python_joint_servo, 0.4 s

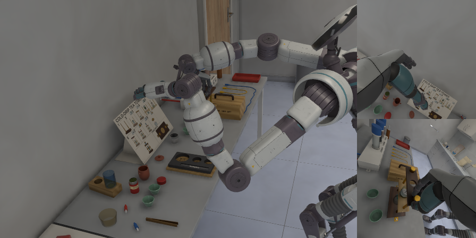R joints 131 -14 -108 47 94 -115 147, 798 182 275, -1 0 -100, -3 -100 0, 17, tips 21 38 153, 34 72 154, 8 78 154. L joints 56 48 42 112 50 -94 67, 618 671 518, 76 -44 -49, -50 -86 -1, 119, tips 21 14 152, 30 -130 154, 6 -130 154. Torso joints 415. Base. Camera -614 1602 1189, 67 -58 -47, -68 -72 -8
right.servo_j([2.282, -0.250, -1.881, 0.827, 1.637, -2.009, 2.571])
right.gripper.move(0.017)
right.move_thumb(0.021, 0.038, 0.153)
right.move_index(0.034, 0.072, 0.154)
right.move_middle(0.008, 0.078, 0.154)
left.servo_j([0.970, 0.845, 0.727, 1.956, 0.864, -1.642, 1.171])
left.gripper.move(0.119)
left.move_thumb(0.021, 0.014, 0.152)
left.move_index(0.030, -0.130, 0.154)
left.move_middle(0.006, -0.130, 0.154)
torso.move(0.415)
base.move(0.000, 0.000, 0.000)

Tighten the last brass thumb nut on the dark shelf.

right.servo_j([2.308, -0.312, -2.007, 0.713, 1.818, -2.008, 2.651])
right.gripper.move(0.002)
right.move_thumb(0.023, 0.050, 0.150)
right.move_index(0.033, 0.068, 0.153)
right.move_middle(0.008, 0.072, 0.152)
left.servo_j([0.963, 0.848, 0.730, 1.955, 0.870, -1.636, 1.173])
left.move_thumb(0.021, 0.013, 0.152)
